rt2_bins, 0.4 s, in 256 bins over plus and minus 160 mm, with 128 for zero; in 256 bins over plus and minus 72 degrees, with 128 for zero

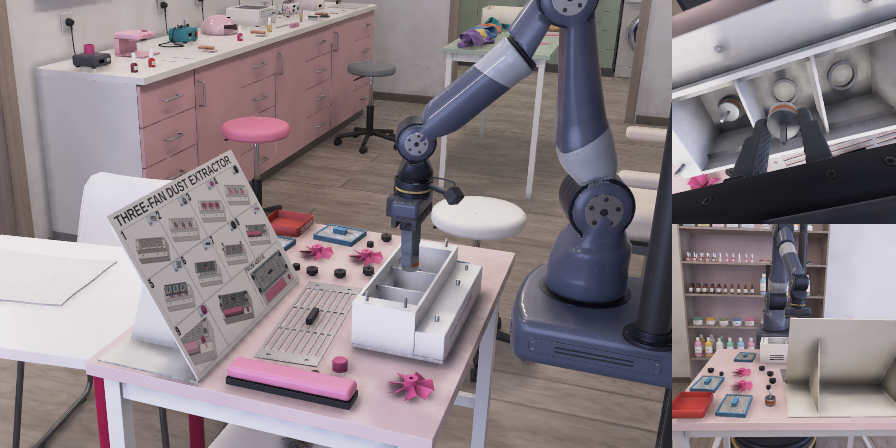R 368 98 121, 0 0 -100, -1 100 0, 30. Base. Camera -3 1469 718, 33 -87 -35, -93 -36 2

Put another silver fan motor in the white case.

0 128 129 101 128 128 128 204 128 128 128
